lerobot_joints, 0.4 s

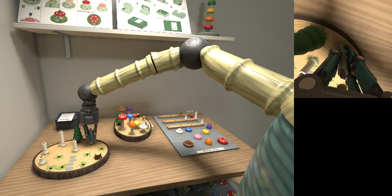R joints 112 -2 53 72 -54 -65 68, 816 190 63, 0 0 -100, -16 -99 0, 12. Torso joints 598. Base. Camera 99 239 480, 86 -42 -29, -42 -90 4
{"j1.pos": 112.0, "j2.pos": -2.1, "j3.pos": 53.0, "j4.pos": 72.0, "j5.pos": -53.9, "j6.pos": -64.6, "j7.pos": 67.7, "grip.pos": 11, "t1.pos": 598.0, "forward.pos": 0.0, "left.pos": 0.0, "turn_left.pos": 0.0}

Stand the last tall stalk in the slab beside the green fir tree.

{"j1.pos": 111.7, "j2.pos": -2.2, "j3.pos": 52.9, "j4.pos": 71.9, "j5.pos": -53.9, "j6.pos": -64.4, "j7.pos": 67.6, "grip.pos": 32, "t1.pos": 597.8, "forward.pos": -0.1, "left.pos": 0.0, "turn_left.pos": 0.0}
